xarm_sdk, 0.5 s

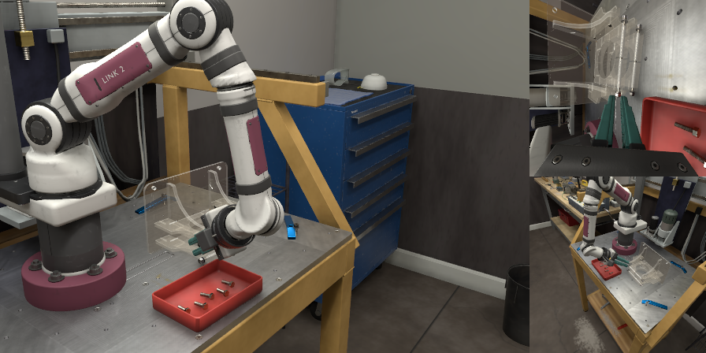R 172 -129 46, 26 79 -56, -6 -56 -82, 10. Camera -449 -737 483, 76 56 -33, 59 -81 1
arm.set_servo_cartesian([172.3, -128.7, 46.2, -124.1, -5.6, -14.5])
arm.set_gripper_position(103)

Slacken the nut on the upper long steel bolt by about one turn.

arm.set_servo_cartesian([171.7, -127.4, 47.2, -144.1, -8.4, -11.6])
arm.set_gripper_position(0)
